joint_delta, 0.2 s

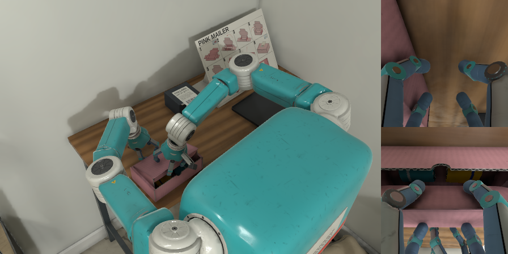R joints 84 25 -85 105 65 -82 56, 417 -19 894, 30 -1 -96, 69 69 21, 68, tips 0 -41 128, 40 0 128, 0 41 124, -41 0 124. L joints 76 11 -69 45 91 -69 -98, 549 -20 846, -4 -34 -94, 77 59 -24, 50, tips 0 31 123, 32 0 123, 0 -32 123, -31 0 123. Torso joints 455. Base. Camera -217 481 1841, 52 -49 -70, -69 -72 -1

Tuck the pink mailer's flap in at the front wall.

R483498523439586514421484t500513499i481500500m500487500r513500500 L500497501491502500494501t500500500i500500500m500500500r500500500
